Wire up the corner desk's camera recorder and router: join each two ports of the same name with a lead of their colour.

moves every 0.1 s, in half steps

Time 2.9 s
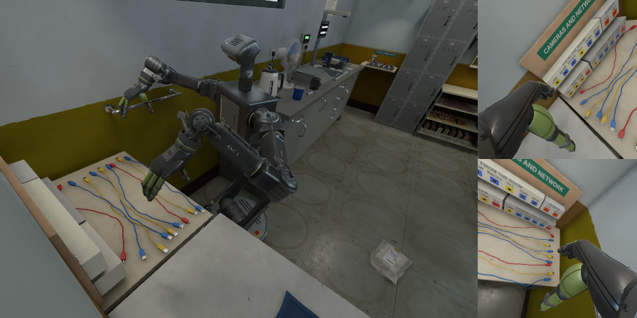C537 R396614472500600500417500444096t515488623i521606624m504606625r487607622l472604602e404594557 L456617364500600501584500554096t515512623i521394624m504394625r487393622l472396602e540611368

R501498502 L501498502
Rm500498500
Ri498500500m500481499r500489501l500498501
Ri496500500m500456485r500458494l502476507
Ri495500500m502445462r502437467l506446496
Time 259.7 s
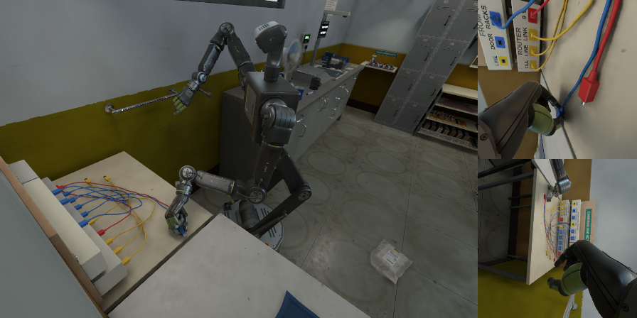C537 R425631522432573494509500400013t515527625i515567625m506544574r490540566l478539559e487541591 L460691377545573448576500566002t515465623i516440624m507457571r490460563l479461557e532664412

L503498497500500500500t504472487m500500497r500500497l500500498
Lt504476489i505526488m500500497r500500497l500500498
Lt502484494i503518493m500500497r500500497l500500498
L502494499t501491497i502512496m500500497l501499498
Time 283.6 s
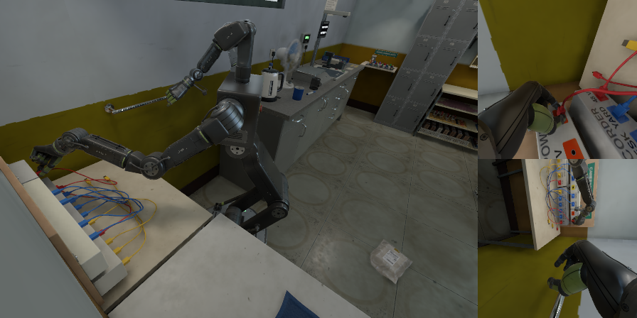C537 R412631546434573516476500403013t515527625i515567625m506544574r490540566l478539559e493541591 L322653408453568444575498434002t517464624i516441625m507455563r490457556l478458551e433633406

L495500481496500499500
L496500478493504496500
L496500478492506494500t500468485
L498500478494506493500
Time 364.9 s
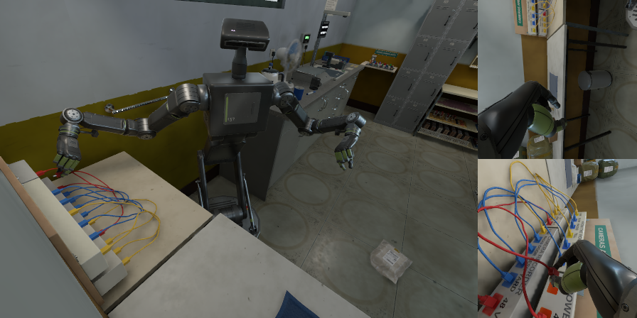C537 R343652406458573447579500439002t514533624i516557625m506545563r490543556l478542551e397640484 L634642436528573438591500541013t516472625i515434626m506456574r490459566l479461559e612642527

R496516485500496500500
hold
hold
hold
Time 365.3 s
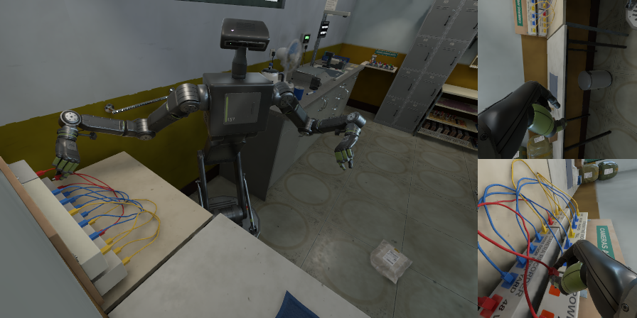C537 R342653405459573446580500439002t514533624i516557625m506545563r490543556l478542551e397640482 L634642436528573438591500541013t516472625i515434626m506456574r490459566l479461559e612642527

R497498497503502497500
R494498493509502493500
R494498493510502491500
R492496494512504490500
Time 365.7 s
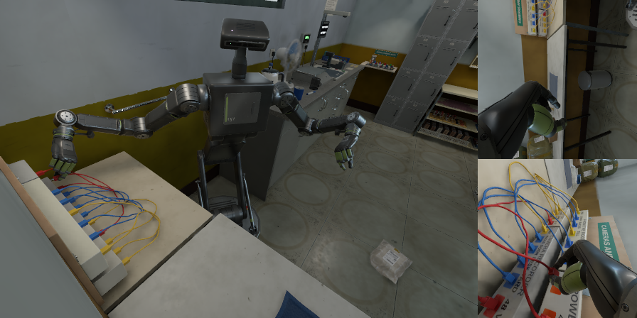C537 R341653405462578451579500438002t514533624i516557625m506545563r490543556l478542551e394637481 L634642436528573438591500541013t516472625i515434626m506456574r490459566l479461559e612642527

R493496496512504490500
R492496494512504490500
R492496494511504489500
R494496493511502489500
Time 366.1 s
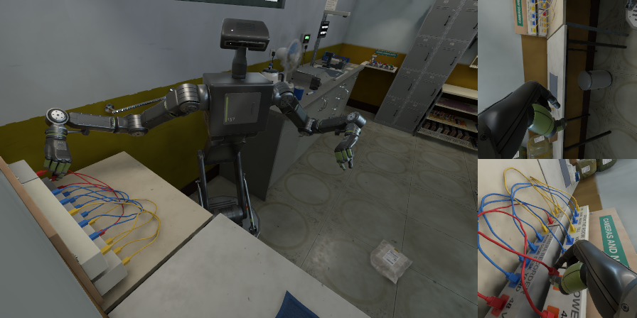C537 R339653404467585459577499436002t514533624i516557625m506545563r490543556l478542551e390633477 L634642436528573438591500541013t516472625i515434626m506456574r490459566l479461559e612642527

R494496493512502490500
R492496494510504491500
R489496489509504493500
R488498487505502496500
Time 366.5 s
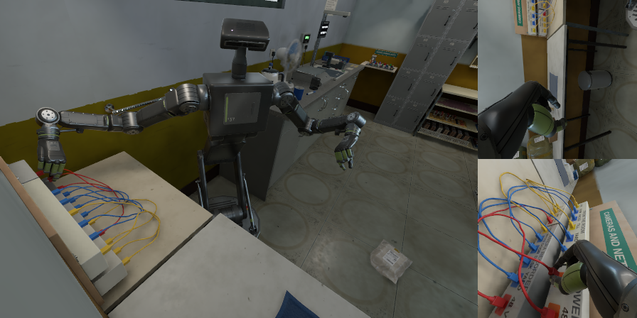C537 R337653402472590466575499434002t514533624i516557625m506545563r490543556l478542551e387628473 L634642436528573438591500541013t516472625i515434626m506456574r490459566l479461559e612642527

R493498490
hold
hold
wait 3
R504498499
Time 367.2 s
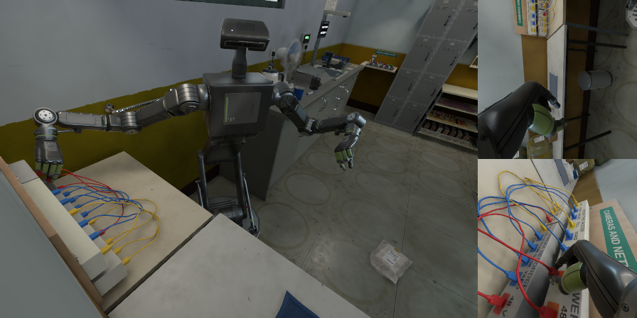C537 R336653402472590466575498434002t514533624i516557625m506545563r490543556l478542551e386627472 L634642436528573438591500541013t516472625i515434626m506456574r490459566l479461559e612642527

hold
hold
hold
R500498494502498499500
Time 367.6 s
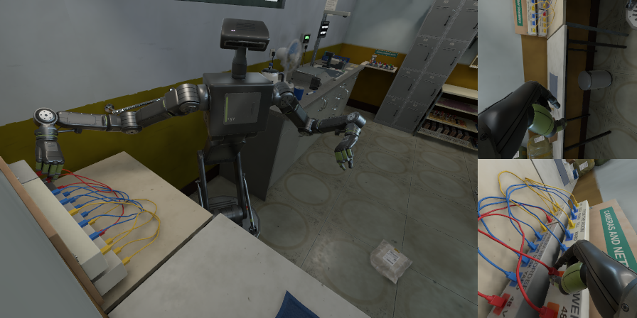C537 R336653402472590466575498434002t514533624i516557625m506545563r490543556l478542551e386627472 L634642436528573438591500541013t516472625i515434626m506456574r490459566l479461559e612642527

R497498490
R497496490500500500500
R497498490
R497498490
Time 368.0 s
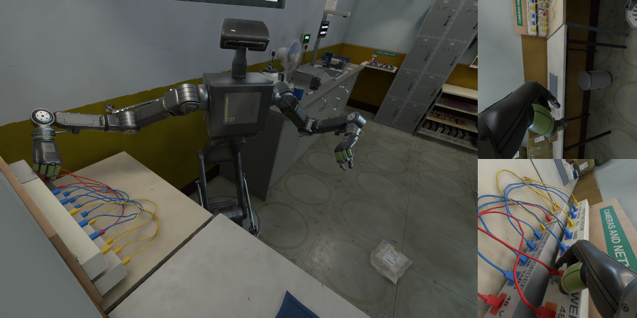C537 R335653400473590466576498434002t514533624i516557625m506545563r490543556l478542551e385626470 L634642436528573438591500541013t516472625i515434626m506456574r490459566l479461559e612642527

R495496491
hold
hold
hold
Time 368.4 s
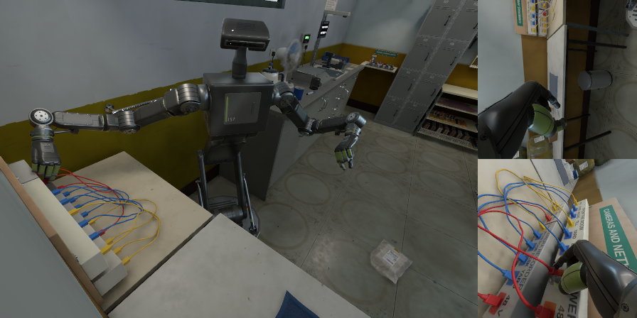C537 R335653400473590467576499435002t515533624i517557625m506545563r490543556l478542551e385625469 L634642436528573438591500541013t516472625i515434626m506456574r490459566l479461559e612642527

hold
R501500496497500503500t504534484
R501500496493500506500
R499500496490500507500
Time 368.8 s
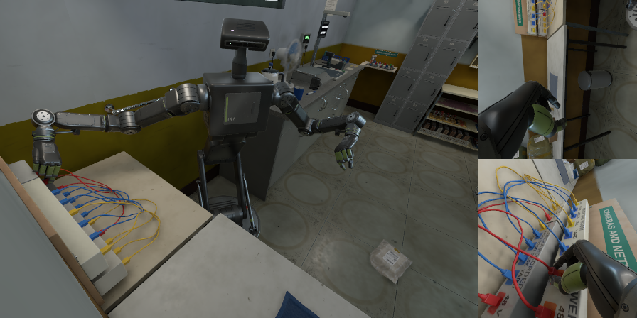C537 R335653400471588464576498435002t515533624i517557625m506545563r490543556l478542551e385626470 L634642436528573438591500541013t516472625i515434626m506456574r490459566l479461559e612642527

R499500496490500507500
R498500494490500507500
R498498494492500508500
R498498494495498505500
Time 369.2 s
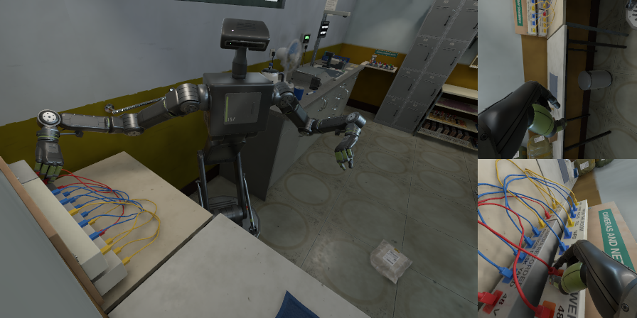C537 R335653400466585459576498435002t515533624i517557625m506545563r490543556l478542551e387629472 L634642436528573438591500541013t516472625i515434626m506456574r490459566l479461559e612642527

R496498493501494504500
R491498490505486509500
R484498488508476512500
R484498486510474514500
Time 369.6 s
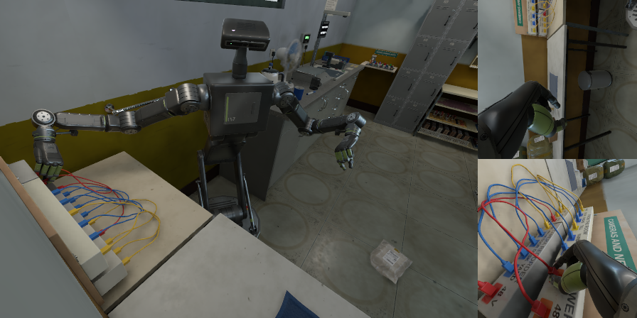C537 R334653400468585458584505446002t516534624i517557625m506545563r490543556l478542551e385626470 L634642436528573437591500541013t516472625i515434626m506456574r490459566l479461559e613642527

R483498482508478514500i506467481
R480498481505486511500
R480498481502494506500
R484502482499498504500
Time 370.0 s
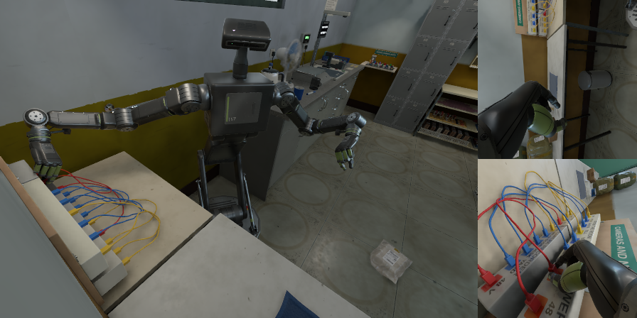C537 R333653398467585459588512454000t519537623i516561626m506545563r490543556l478542551e383621466 L635642436528573437591501541013t516472625i515434626m506456574r490459566l479461559e613642527

R489502484497502503500
R493502490493514496500
R496500493489526489500
R498500494486530487500
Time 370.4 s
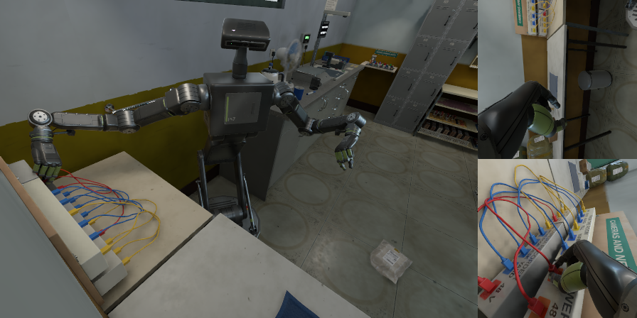C537 R333653399467585459582505444001t517537623i516560626m506545563r490543556l478542551e384624468 L634642436528573437591500541013t516472625i515434626m506456574r490459566l479461559e613642527

R499498496486528487500t502530485
R499498496492518492500
hold
Rt506531485
R498496494498502501500
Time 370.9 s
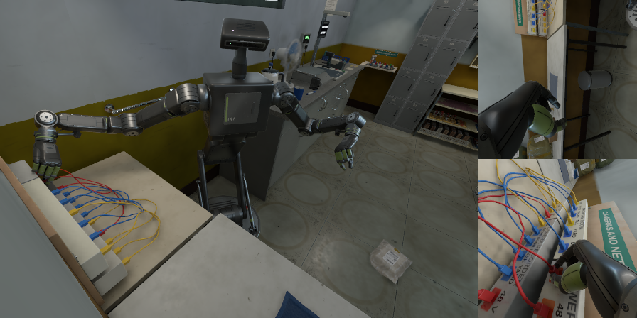C537 R334653399467585459576498435001t515537623i516560626m506545563r490543556l478542551e387628471 L634642436528573438591500541013t516472625i515434626m506456574r490459566l479461559e612642527

hold
Rt507532484
Rt505525489i504472487
R499498496t502509497i501490497
R501498498t500499500i500501500
Rt500497500i499503500
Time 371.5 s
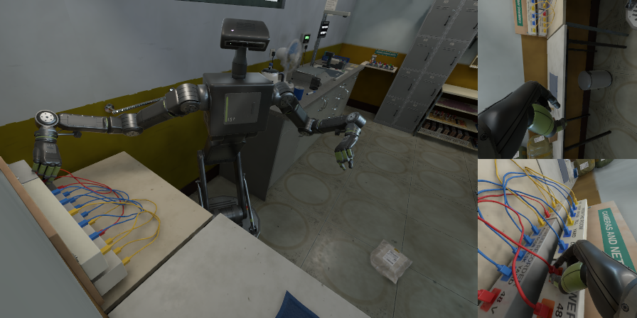C537 R334653399467585458576498435003t515535624i517561626m506545563r490543556l478542551e387629471 L634642436528573438591500541013t516472625i515434626m506456574r490459566l479461559e612642527

R502496499t500496500i499505500
R511490511t500493500i499506499m500500502r500499502l501498502
R522480525i499504499m500499507r500498506l500499503
R532468541t500497501i499501500m500500507r500499504l501498506
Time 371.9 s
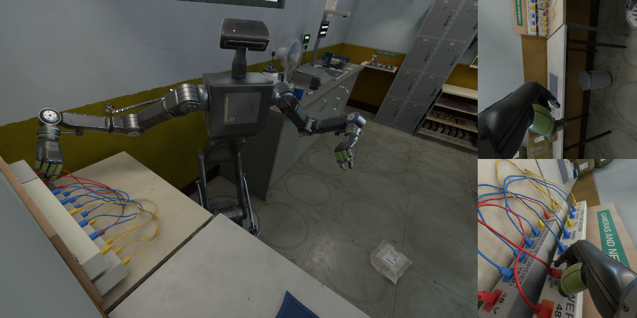C537 R336651401466584458576498435012t515528624i516567625m507544566r490541559l478540553e388630474 L634642436528573438591500541013t516472625i515434626m506456574r490459566l479461559e612642527

R542460553m500500504
R548458559m500500502r500500502l500500503
R550458561m500500502l500500502
R550458559r500500502
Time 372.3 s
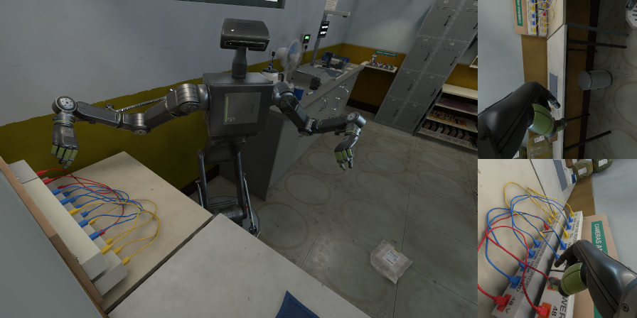C537 R345642414466584458576498434013t515528625i515567626m507544571r490541562l478540558e393634484 L634642436528573438591500541013t516472625i515434626m506456574r490459566l479461559e612642527

R546460554m500500502r500500502
R537468542m500500502r500500502l501500501
R525478528r500500502
R512490513m500500502
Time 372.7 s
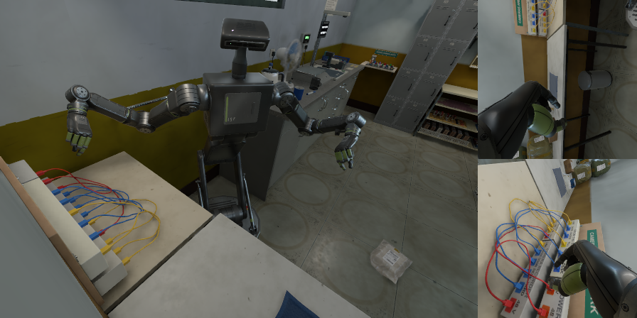C537 R353635424466584458576498434013t515528625i515567626m507544573r490541565l479539559e396635491 L634642436528573438591500541013t516472625i515434626m506456574r490459566l479461559e612642527

Rr500499501
R501500498
hold
hold
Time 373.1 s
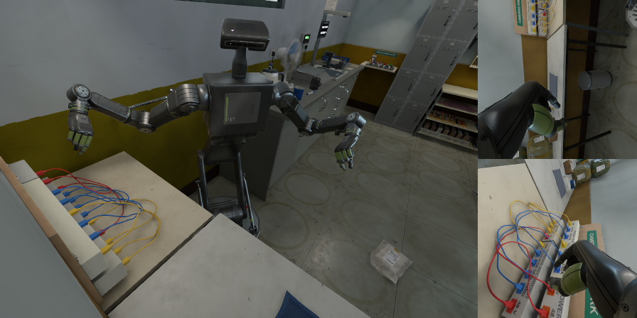C537 R353635424466584458576498435012t515528625i515567626m507544574r490540566l479539559e396635491 L634642436528573438591500541013t516472625i515434626m506456574r490459566l479461559e612642527

hold
hold
hold
hold
